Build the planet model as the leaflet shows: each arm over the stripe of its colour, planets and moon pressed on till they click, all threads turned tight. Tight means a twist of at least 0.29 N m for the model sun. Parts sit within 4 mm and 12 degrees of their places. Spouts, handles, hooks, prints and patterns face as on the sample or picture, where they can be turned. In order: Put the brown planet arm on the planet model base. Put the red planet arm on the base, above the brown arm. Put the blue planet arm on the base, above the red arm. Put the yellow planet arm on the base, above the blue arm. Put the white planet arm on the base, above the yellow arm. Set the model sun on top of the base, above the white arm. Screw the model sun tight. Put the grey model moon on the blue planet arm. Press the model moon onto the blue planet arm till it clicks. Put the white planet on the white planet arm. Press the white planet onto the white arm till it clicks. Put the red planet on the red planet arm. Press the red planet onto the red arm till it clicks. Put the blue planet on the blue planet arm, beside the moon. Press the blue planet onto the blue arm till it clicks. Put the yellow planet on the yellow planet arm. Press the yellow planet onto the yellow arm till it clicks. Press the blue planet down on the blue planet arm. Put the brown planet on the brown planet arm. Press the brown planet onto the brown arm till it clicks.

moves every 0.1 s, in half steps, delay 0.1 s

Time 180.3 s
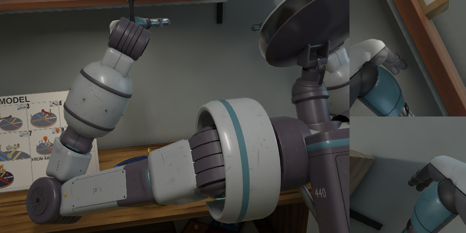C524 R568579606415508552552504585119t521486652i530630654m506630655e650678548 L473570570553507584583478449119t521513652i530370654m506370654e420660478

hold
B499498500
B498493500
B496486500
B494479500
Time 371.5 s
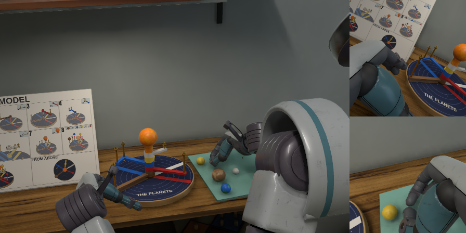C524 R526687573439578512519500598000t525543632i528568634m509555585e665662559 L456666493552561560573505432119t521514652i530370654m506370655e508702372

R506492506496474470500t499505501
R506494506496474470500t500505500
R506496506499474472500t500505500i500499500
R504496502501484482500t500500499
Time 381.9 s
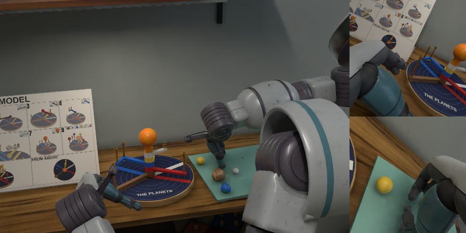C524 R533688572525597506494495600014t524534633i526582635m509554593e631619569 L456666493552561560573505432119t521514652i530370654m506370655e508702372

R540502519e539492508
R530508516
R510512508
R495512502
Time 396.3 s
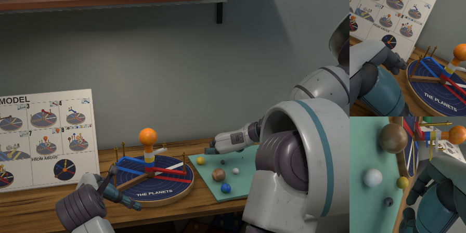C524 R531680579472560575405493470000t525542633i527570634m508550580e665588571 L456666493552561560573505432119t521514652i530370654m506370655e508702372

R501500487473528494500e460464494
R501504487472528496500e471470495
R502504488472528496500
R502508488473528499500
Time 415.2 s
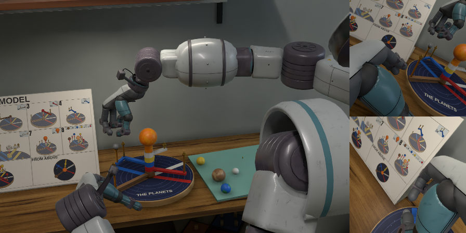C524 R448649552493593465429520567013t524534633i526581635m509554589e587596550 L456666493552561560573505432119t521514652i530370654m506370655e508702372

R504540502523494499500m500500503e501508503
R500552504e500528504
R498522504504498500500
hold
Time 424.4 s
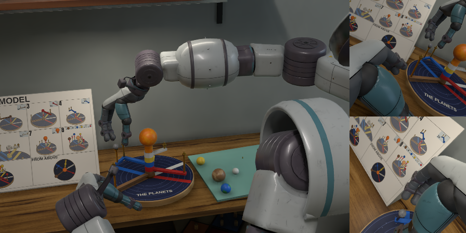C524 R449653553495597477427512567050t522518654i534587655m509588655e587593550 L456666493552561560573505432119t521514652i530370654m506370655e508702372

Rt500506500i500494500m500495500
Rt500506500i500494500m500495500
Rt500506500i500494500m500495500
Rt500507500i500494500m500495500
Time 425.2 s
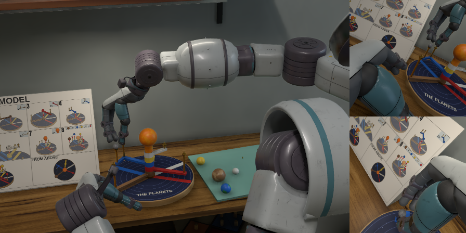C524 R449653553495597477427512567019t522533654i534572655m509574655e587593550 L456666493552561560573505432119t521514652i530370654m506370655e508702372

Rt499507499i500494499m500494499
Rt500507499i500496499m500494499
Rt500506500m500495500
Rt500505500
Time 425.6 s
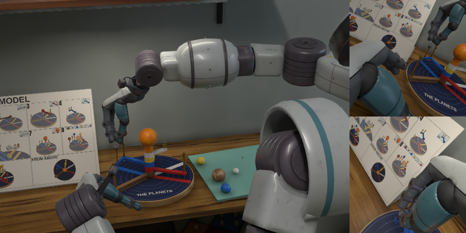C524 R449653553495597477427512567003t521542653i534565654m509566654e587593550 L456666493552561560573505432119t521514652i530370654m506370655e508702372

Rt500505500
Rt500506500
R500504500t500505500
R500510500t500501500
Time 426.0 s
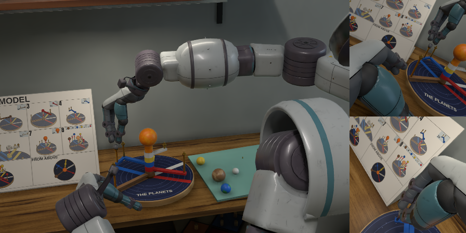C524 R449653553495597477427512567000t522548653i534564654m509564655e587593550 L456666493552561560573505432119t521514652i530370654m506370655e508702372

R500510500t501510496i499495498m499495497
R500506500t502522491i497489496m499490494
Rt504531486i496485494m498486492
Rt503522491i497489496m499490495
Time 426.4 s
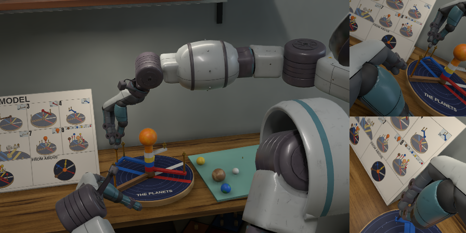C524 R449655553495597477427512567000t522553652i534562654m509562653e587594550 L456666493552561560573505432119t521514652i530370654m506370655e508702372

Rt502514494i498493497m499494497
Rt501506497i499497498m500498499
Rt500499500i500501500m499501501
R500506500t499498500i500501500m500502501
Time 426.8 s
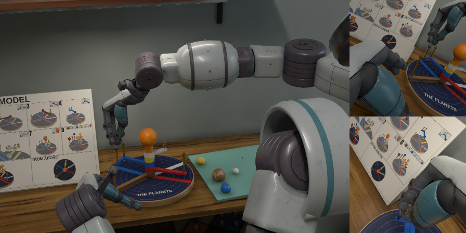C524 R449655553495597477427512567000t521552652i534563654m508562653e587594550 L456666493552561560573505432119t521514652i530370654m506370655e508702372

R500510500e501522503
R498510499e501530503
R498510499i500499500m500499500e499528502
R500512500t500504499i500498500m500497499e497514501
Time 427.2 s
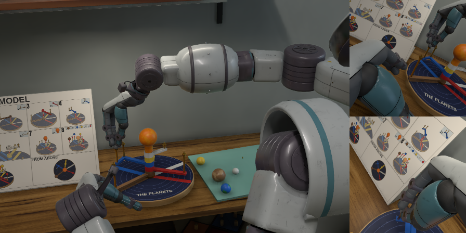C524 R449656553495597477427512567000t521550652i534564654m508563654e587598551 L456666493552561560573505432119t521514652i530370654m506370655e508702372

R500514500
R498516499
R498518499t501505499i499498499m501498499
R497518501
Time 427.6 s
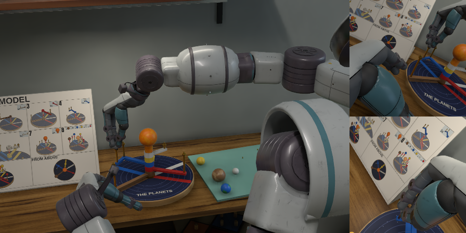C524 R449657553494597477427511567000t521550652i534563654m508562654e587600551 L456666493552561560573505432119t521514652i530370654m506370655e508702372

hold
hold
R496526498
R496532498
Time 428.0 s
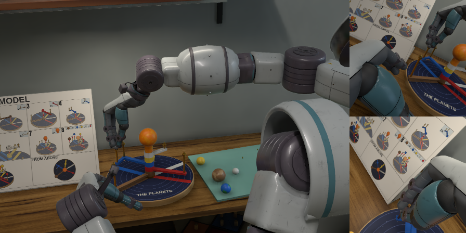C524 R449657553494597477427512567000t522550652i534563654m509562654e587600551 L456666493552561560573505432119t521514652i530370654m506370655e508702372

R496532498
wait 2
R496538498
R495542497
hold
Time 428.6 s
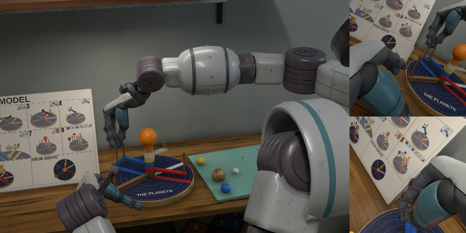C524 R449657553494597477427511567000t522550652i534563654m509562653e588600551 L456666493552561560573505432119t521514652i530370654m506370655e508702372

R495542497
hold
hold
R496520498t500504499m500499500
R496500498t500501500i500502500m500503501
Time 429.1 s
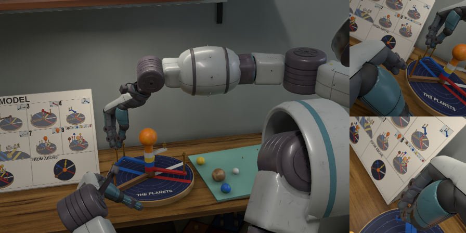C524 R449657553494597477427511567000t522550652i534563654m509562653e587601551 L457665493552561560573505432119t521514652i530370654m506370655e508702372

R495498497t500497501i500505500m500507501
R497498496t500496501i500506500m500508501
Ri500506501m500509502
R499494497499500502500t500498500i499503500m501507501
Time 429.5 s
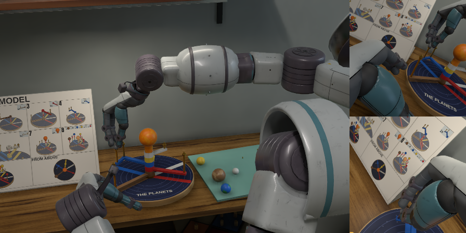C524 R449656553495597477427512567001t522547653i534569654m509567653e587600551 L456666493552561560573505432119t521514652i530370654m506370655e508702372

R501464498498502504500m501506501e511476504
R504434500496506507500m501503501e518464508
R506446501m500499500e515472506
R504480500m500497500
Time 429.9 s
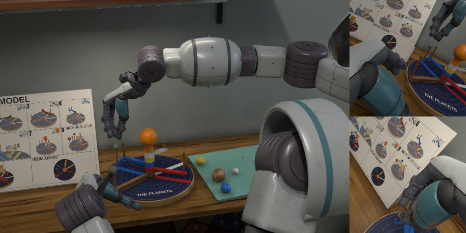C524 R449647553491597476428510569006t521545653i533571654m510573655e589596552 L456666493552560560573505432119t521514652i530370654m506370655e508702372

hold
hold
hold
Rt499494502i500508503m499497497
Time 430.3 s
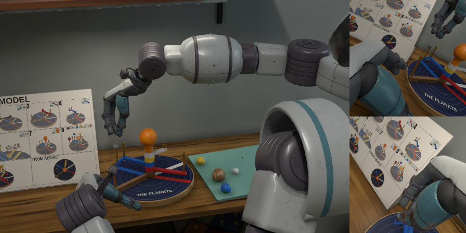C524 R450647553491597475428511569005t522546653i533571654m510570655e590594552 L456666493552561560573505432119t521514652i530370654m506370655e508702372

Rt499476504i499528505m498485482
Rt500458502i495544502m498480459
Rt501454498i490545496m499489450
Rt501465495i492530494m501500463
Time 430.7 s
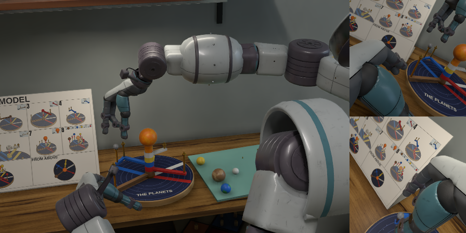C524 R450647552491597475428511569046t521513657i530609659m506551621e590595552 L456666493552561560573505432119t521514652i530370654m506370655e508702372

Ri493514496m502504482
Rt500492498m501502494
hold
R506498501499502502500t500502501i500498501
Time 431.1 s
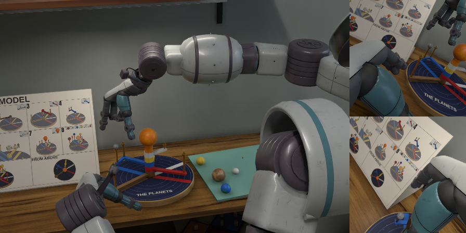C524 R450647552491597475428511569084t521487652i522628653m509554594e590595552 L456666493552561560573505432119t521514652i530370654m506370655e508702372

R544484504497506510500t500506501i500495501
R585470508493510517500t500509501i500492501
R612472512491514520500t500510500i500491500e633498566
R618484510488514521500t500510500i500491500e641508559
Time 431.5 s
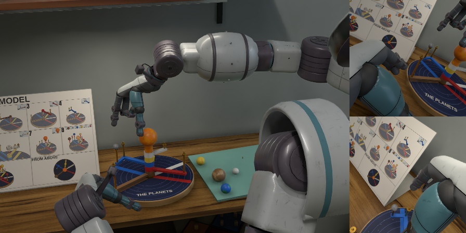C524 R461643553481595474432507573072t522495653i522620655m509554594e601594559 L456666493552560560573505432119t521514652i530370654m506370655e508702372

R614496508487514520500t500510500i500491500e641524550
R614504508487514520500t500510500i500490500e640536540
R616510509488514521500t500511500i500489500e638544531
R616514509488514521500t500511500i500489500e641550521
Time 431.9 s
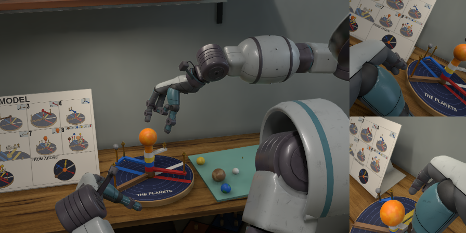C524 R482642555466589470438503579055t522506653i522609655m509554594e631598570 L456666493552560561573505432119t521514652i530370654m506370655e508702372

R617522507488514521500t500511500i500490500e640560511
R614526508488514521500t500510500i500490500e637566500
R613534507487514520500t499509500i500490500e638574489
R611538506487512520500t500509500i501489500e633576478
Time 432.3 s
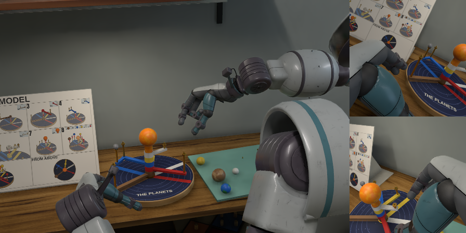C524 R506645557448580469448499585035t522520653i522595655m509554593e661611572 L456666493552560560573505432119t521514652i530370654m506370655e508702372

R608544507488512521500t500509500i500495500e633584466
R604552507488514521500t500502500i500496500e627586456
R599560507488514521500t500503500i500498500e622588444
R593566505488514521500i500497500m500500499e616590434
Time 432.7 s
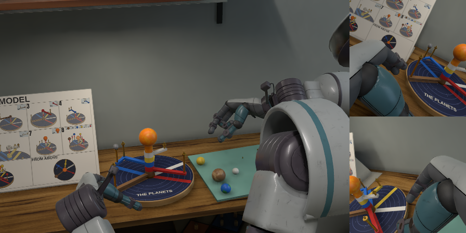C524 R531655558432566469458499591021t521529653i522586655m509554593e690628566 L456666493552560560573505432119t521514652i530370654m506370655e508702372

R585578503490514522500t501510498i502490498m500500497e606594424
R574588502491514520500t500501500i500499500m500501500e591596418
R552592501490514518500i500503500m500500501e564596421
R530588500491512516500i499505501e538590432
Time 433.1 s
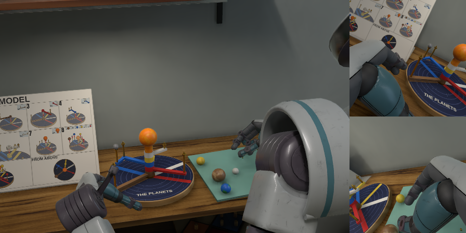C524 R546669559421555472467500594012t522535652i524580654m509554592e713648550 L456666493552561560573505432119t521514652i530370654m506370655e508702372

R512558500t500499500
R503522499498502504500
hold
hold
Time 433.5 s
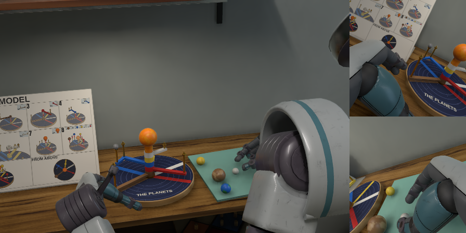C524 R550681559416547475472501596018t521532653i523585655m509554593e718660541 L456666493552561560573505432119t521514652i530370654m506370655e508702372

hold
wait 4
R489514496
R479528493
R476532494
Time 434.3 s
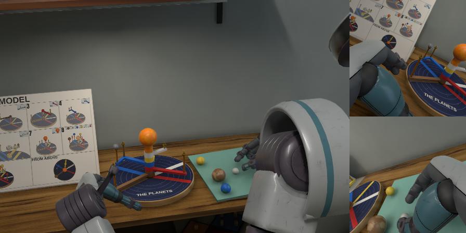C524 R549682558416548475472501596018t521532653i523585655m509554593e717661541 L456666493552561560573505432119t521514652i530370654m506370655e508702372

R481526497
R490514497
R496504498
hold
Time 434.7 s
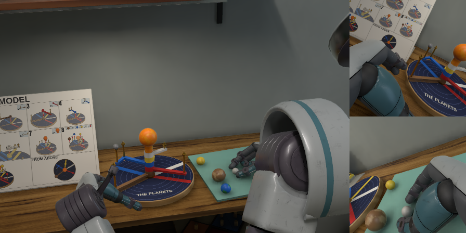C524 R545687557416547474472501596017t522532653i523585655m509554593e713666540 L456666493552561560573505432119t521514652i530370654m506370655e508702372

hold
R500502500t499503500i500497500
R500504500t499504500i500495500
Rt499504500
Rt499504500i501495500
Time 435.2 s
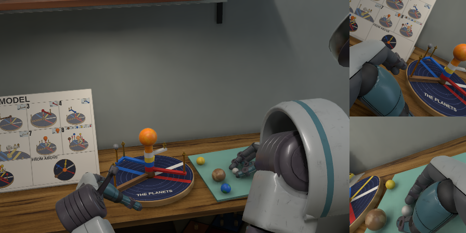C524 R545687557416547474472501596014t523534653i523581655m509554593e713666540 L456666493552561560573505432119t521514652i530370654m506370655e508702372

Rt498504500i500495500
Rt498504500i500495500
Rt498505500i501495500
Rt498501500i500499500
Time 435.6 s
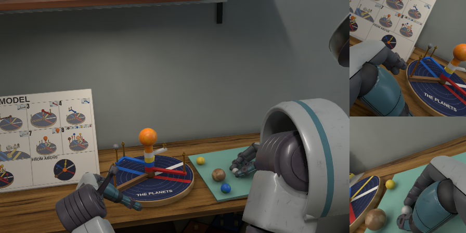C524 R545687557416547474472501596008t523536654i524576655m509554593e713666540 L456666493552561560573505432119t521514652i530370654m506370655e508702372

Rt498505498i500496498m500500499
Rt498508497i501493497m500499496
hold
R500498500i501494499m500500496
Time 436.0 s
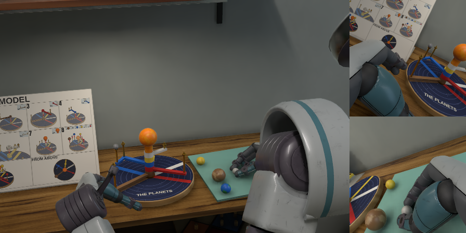C524 R545687557416547474472501596007t524537653i524575654m509554591e713666540 L456666493552561560573505432119t521514652i530370654m506370655e508702372

R500494500m500500496
R500488500t499506499i501495499m500500496
R500486500t501503500i501496499m500500496
R500490500t501502500i500497499m500501497
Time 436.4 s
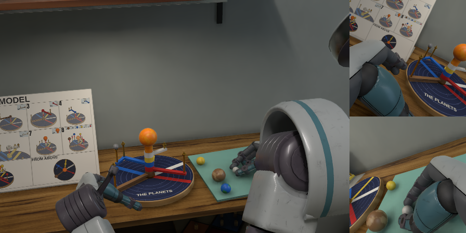C524 R545686557416548475472501596006t521538653i524575655m509554586e713666540 L456666493552561560573505432119t521514652i530370654m506370655e508702372

Rm500501499
Rt501504499
hold
R500496500e500494504
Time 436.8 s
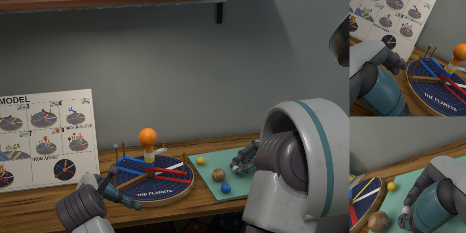C524 R545685557416548475472501596007t522538653i524576655m509555584e713665540 L456666493552561560573505432119t521514652i530370654m506370655e508702372

R497476501t501503499m500500501e498484512
R490452501e490474522
R470430501e468468537
R449416502e444466551
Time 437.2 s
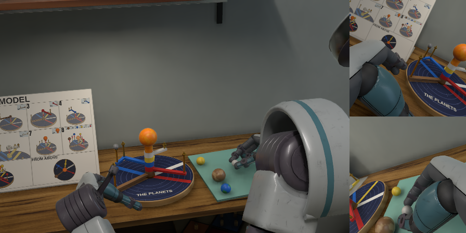C524 R544680557416547475472501596007t523538653i524576655m509555584e712662543 L456666493552561560573505432119t521514652i530370654m506370655e508702372

R431414501e423470556
R421422502e413472555
R414432503e402476549
R407442503e396480543
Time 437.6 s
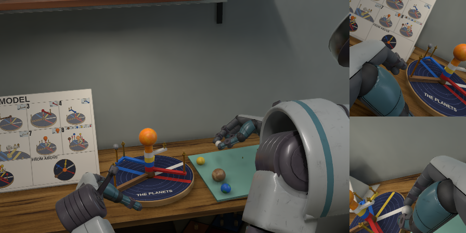C524 R531662558416548474472501596007t523538653i524576655m509555584e697656554 L456666493552561560573505432119t521514652i530370654m506370655e508702372

R401454502e388486537
R394466501e386490529
R392482502e387498518
R393494503t501505499i501495499e390504508
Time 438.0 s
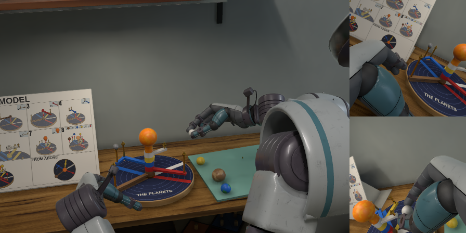C524 R507651558416548474471501596007t523538653i524576655m509555584e674652562 L456666493552561560573505432119t521514652i530370654m506370655e508702372

R407518503i501494499m500500499e407516499
R426530502t501506499i501494498m500500497e429520493
R460524503t501507499i501493498
R488510500m500501497
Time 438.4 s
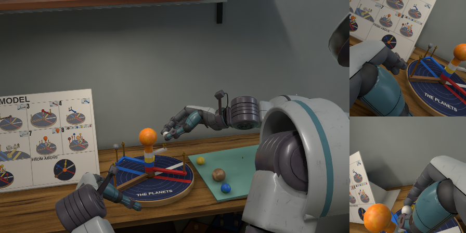C524 R488655559416548474471501596007t523538653i524575655m509555583e654653563 L456666493552561560573505432119t521514652i530370654m506370655e508702372

Rt501506499i500495499
Rt500503499i500497499
Rm500499502
Rm500499503
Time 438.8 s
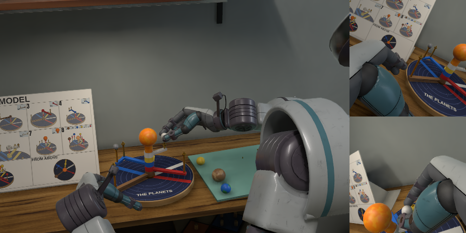C524 R488655559416548475472501596008t523538653i524576655m509556580e652655562 L456666493552561560573505432119t521514652i530370654m506370655e508702372

R500504500m500499503
R500512500
R500518500
R500516500
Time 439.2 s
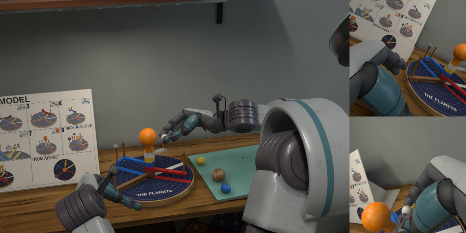C524 R488657559416548475472501596007t523538653i524576655m509554584e652655562 L456666493552561560573505432119t521514652i530370654m506370655e508702372

hold
R500504500m500500501
hold
hold
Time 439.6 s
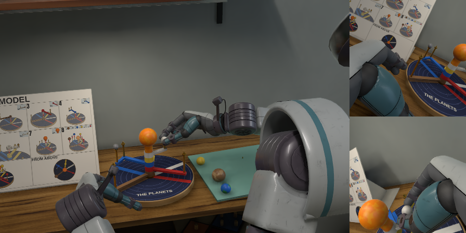C524 R488659559416548475472501596007t523538653i524576655m509554584e652657561 L456666493552561560573505432119t521514652i530370654m506370655e508702372

hold
R500504500
R500506500
R499506502
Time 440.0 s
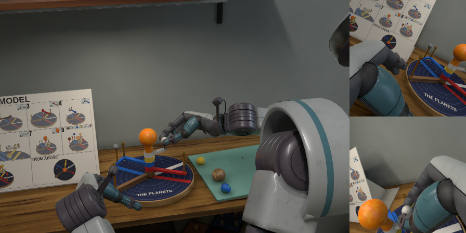C524 R488659559416548475472501596007t523538653i524576655m509554585e652657561 L456666493552561560573505432119t521514652i530370654m506370655e508702372

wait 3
Rt500502500i500498500
R500502500t501500500i500499500
Rt500499500i500501500
R500500500
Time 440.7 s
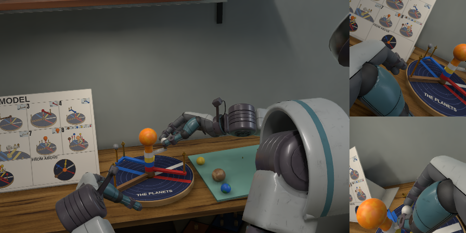C524 R488660559416548475472501596008t523537653i524576655m509554585e652658561 L456666493552561560573505432119t521514652i530370654m506370655e508702372

R502490501t500499500i500501500e502490505
R504482502t500499500i500502500e502484508
R502486501t500496500i500504500e502488505
Rt499497500i499505500m500500503
